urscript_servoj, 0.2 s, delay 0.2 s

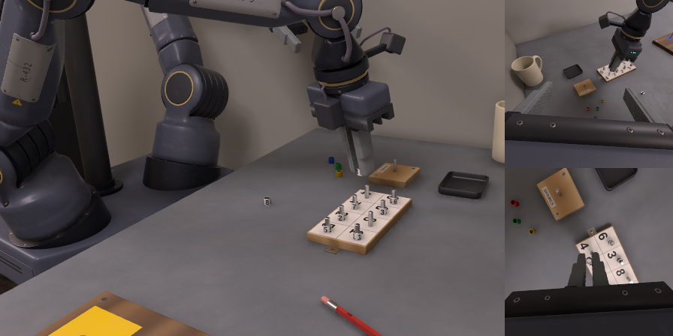R joints -19 47 22 72 -26 65 153, 518 77 65, 7 24 -97, 96 -30 0, 9. L joints 12 -34 -2 131 34 35 107, 358 240 215, 81 -34 -47, -43 -90 -10, 110. Torso joints 411. Camera 858 -542 318, -62 71 -34, 76 64 -6
servoj([-0.3317, 0.8229, 0.3886, 1.2636, -0.4530, 1.1315, 2.6645]) # right
rq_move(234) # right
servoj([0.2040, -0.6021, -0.0274, 2.2797, 0.5936, 0.6191, 1.8730]) # left
rq_move(0) # left
set_torso([0.411])

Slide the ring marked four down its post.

servoj([-0.3493, 0.8485, 0.3609, 1.2522, -0.4583, 1.1040, 2.7247]) # right
rq_move(241) # right
servoj([0.2038, -0.6030, -0.0283, 2.2796, 0.5937, 0.6201, 1.8725]) # left
